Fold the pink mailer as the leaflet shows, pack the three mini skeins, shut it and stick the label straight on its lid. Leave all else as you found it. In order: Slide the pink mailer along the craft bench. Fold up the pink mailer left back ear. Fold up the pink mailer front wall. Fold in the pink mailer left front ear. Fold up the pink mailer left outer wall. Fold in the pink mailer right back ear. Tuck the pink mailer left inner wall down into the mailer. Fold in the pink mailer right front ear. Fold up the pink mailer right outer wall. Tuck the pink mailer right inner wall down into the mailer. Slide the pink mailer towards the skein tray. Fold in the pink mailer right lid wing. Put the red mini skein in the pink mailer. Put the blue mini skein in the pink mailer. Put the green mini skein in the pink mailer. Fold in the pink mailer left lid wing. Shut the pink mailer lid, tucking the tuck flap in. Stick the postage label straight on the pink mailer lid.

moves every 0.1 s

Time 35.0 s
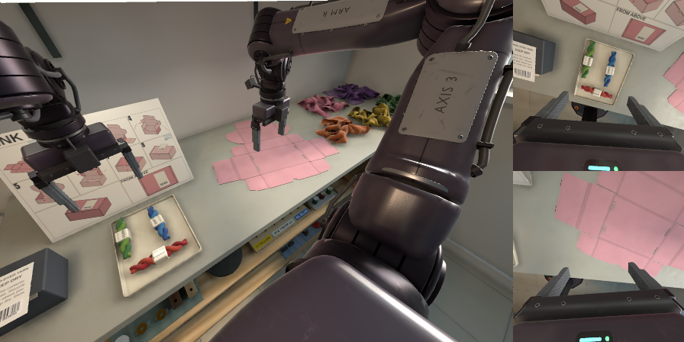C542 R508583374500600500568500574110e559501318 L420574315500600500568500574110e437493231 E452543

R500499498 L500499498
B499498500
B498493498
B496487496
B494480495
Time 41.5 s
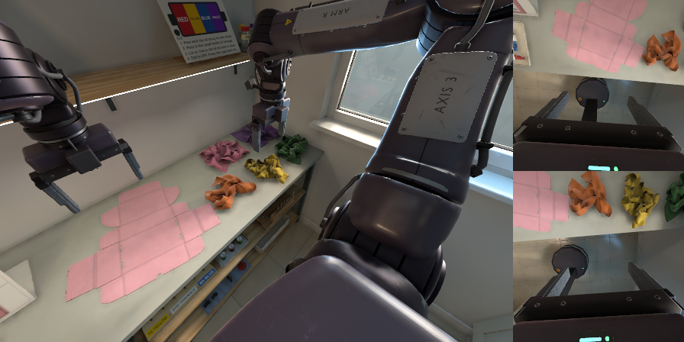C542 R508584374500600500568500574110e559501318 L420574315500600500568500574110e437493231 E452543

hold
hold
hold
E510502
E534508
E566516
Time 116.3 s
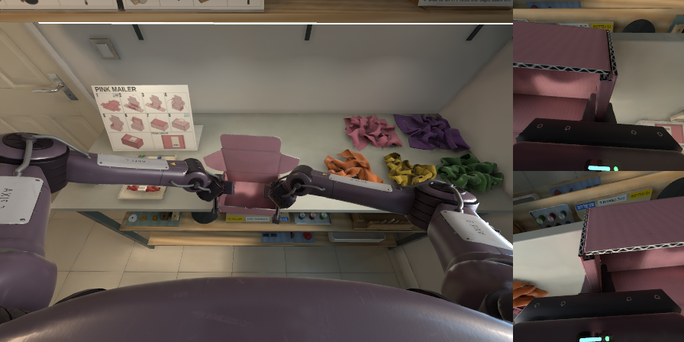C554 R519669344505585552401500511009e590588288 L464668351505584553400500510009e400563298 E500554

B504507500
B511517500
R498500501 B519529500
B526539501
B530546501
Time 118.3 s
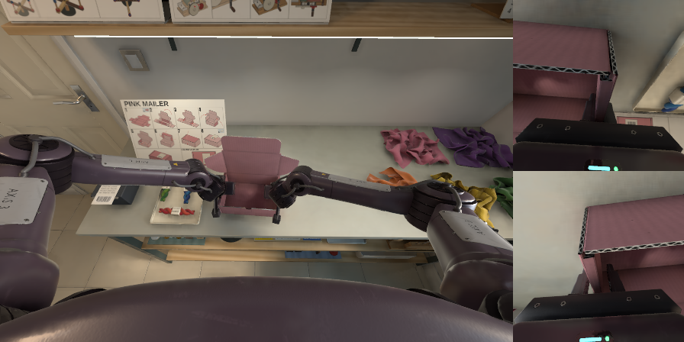C554 R519670345505586552401500511030e590588288 L465670351505586551400500509009e401564299 E500554

hold
hold
hold
R500501499
hold
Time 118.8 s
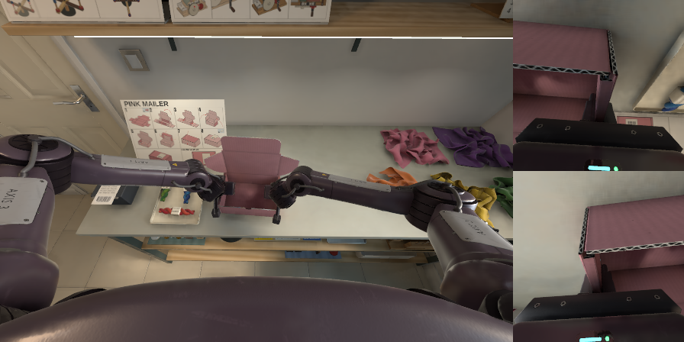C554 R519670345505585552401500511010e590588288 L464670351505585552400500509009e401564299 E500554

R500500498501500500520 L500500500502500499504
R500494495 L501501500
R500485490 L500504500
R499470481 L498507500501499500500
R501460474499501501504 L498508499
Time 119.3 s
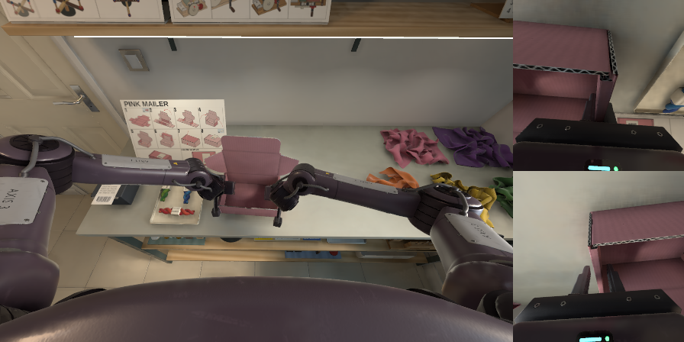C554 R519661338505585552401499511030e591589287 L464671351505587550400500510009e401564299 E500554

R508464479495503505500 L498507499
R517472488492506510494
R523481494489508514500
R525487498487509517494
R526489500486509517500
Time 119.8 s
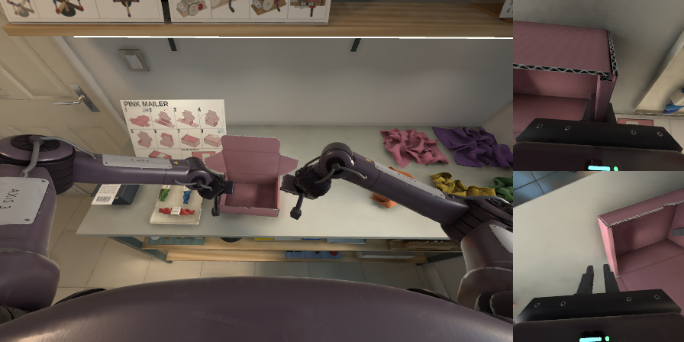C554 R530649334489593536406479526018e603586278 L464671351505587549400500509009e401564299 E500554

R526489501486509517494
R525490504487509517500
R523491507487509517496
R521491512487509517500
R516491518487509517497
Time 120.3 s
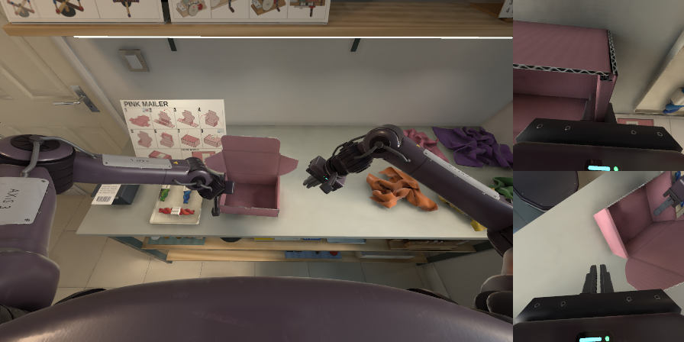C554 R543644339463591517423459549000e613579269 L464671352505587549400500509009e400564299 E500554

R511493522486509518500
R505494525486509518500e490498518
R502495526487509517500e488495522
R501495526487509516500e484496526
R498495526487509516500e480495529
